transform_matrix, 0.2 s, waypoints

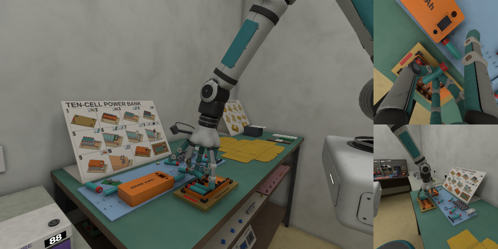R 494 34 63, 15 11 -98, -23 -96 -15, 14, tips 0 -19 146, 95 -31 143, 8 10 146, -8 11 146, -90 -29 145. Base. Camera 221 526 305, 53 -83 -16, -84 -54 3
matrix: 0.962 -0.229 0.148 0.494 -0.246 -0.962 0.114 0.034 0.117 -0.146 -0.982 0.063; gripper: 0.014; thumb: 0.000 -0.019 0.146; index: 0.095 -0.031 0.143; middle: 0.008 0.010 0.146; ring: -0.008 0.011 0.146; little: -0.090 -0.029 0.145
base: 0.000 0.000 0.000

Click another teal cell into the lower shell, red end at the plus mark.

matrix: 0.959 -0.224 0.176 0.462 -0.246 -0.962 0.116 0.037 0.144 -0.155 -0.977 0.062; gripper: 0.000; thumb: 0.000 -0.010 0.142; index: 0.099 -0.032 0.139; middle: 0.006 0.003 0.143; ring: -0.005 0.005 0.143; little: -0.089 -0.029 0.145
